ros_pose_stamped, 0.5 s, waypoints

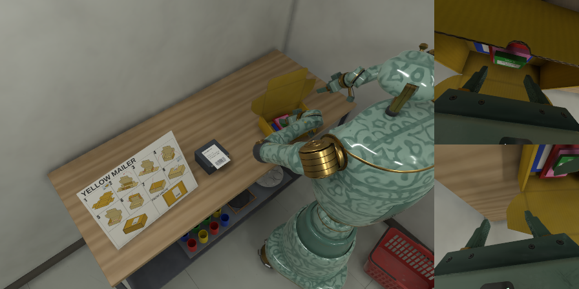R 486 -215 1006, 64 7 -77, -19 98 -6, 75. L 476 -25 882, 71 -3 -70, 4 100 -1, 78. Base. Camera -287 770 2057, 53 -28 -80, -45 -89 1
right_pose: {position: {x: 0.4857, y: -0.2147, z: 1.0061}, orientation: {x: -0.098, y: 0.935, z: 0.003, w: 0.341}}
right_gripper: {position: 0.0750}
left_pose: {position: {x: 0.4758, y: -0.0252, z: 0.8819}, orientation: {x: 0.014, y: 0.923, z: -0.013, w: 0.385}}
left_gripper: {position: 0.0780}
base: {forward: 0.0000, left: 0.0000, turn_left: 0.000}

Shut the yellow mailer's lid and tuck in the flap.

right_pose: {position: {x: 0.5172, y: -0.2130, z: 1.0400}, orientation: {x: -0.390, y: 0.890, z: 0.044, w: 0.234}}
right_gripper: {position: 0.0496}
left_pose: {position: {x: 0.4680, y: 0.0157, z: 0.9855}, orientation: {x: 0.150, y: 0.916, z: -0.068, w: 0.365}}
left_gripper: {position: 0.0643}
